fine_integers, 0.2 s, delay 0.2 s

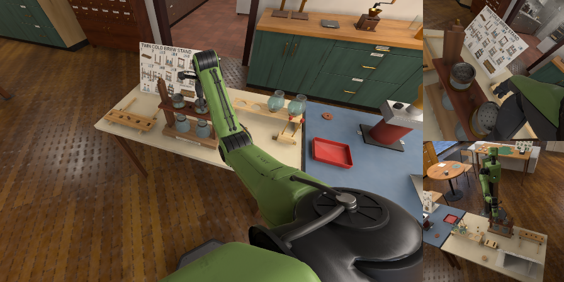R 666 -237 222, -13 5 -99, 95 -29 -14, 96, tips 15 -12 123, 24 106 124, 7 106 126, -10 40 66. Base. Head -25 52. Camera 118 -32 685, 56 -26 -79, -42 -91 0
66586,-23747,22184,-24282,-17944,1153,9600,1503,-1218,12269,2367,10581,12413,680,10586,12566,-979,4039,6579,0,0,0,-4370,9086

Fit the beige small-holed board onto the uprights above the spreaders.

66656,-24078,25231,-24289,-17942,1160,9600,1495,-1177,12346,2368,10557,12443,673,10608,12563,-981,4038,6589,2,0,1,-4367,9086
